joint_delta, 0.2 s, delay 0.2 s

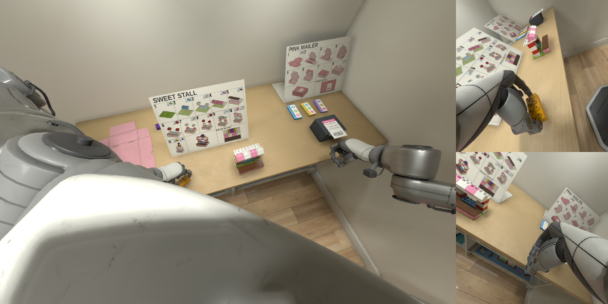R joints 72 77 -114 123 13 -23 75, 532 -252 163, 0 0 -100, 78 63 0, 0, tips 19 46 122, 19 59 123, 7 47 73, -11 45 66. L joints 31 83 -122 132 -52 -53 116, 231 303 55, 0 0 -100, -93 37 0, 37, tips 13 -14 134, 17 -87 136, 7 -47 69, -11 -45 61. Torso joints 822. Base. Head 24 61. Camera 113 27 722, 44 20 -88, 41 -91 0

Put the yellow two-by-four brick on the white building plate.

R501500500500501500500500t500502499i501499500r500500501 L629473491585661501362485t503469494i502529494m500499499r500499499 B500500500 E500500
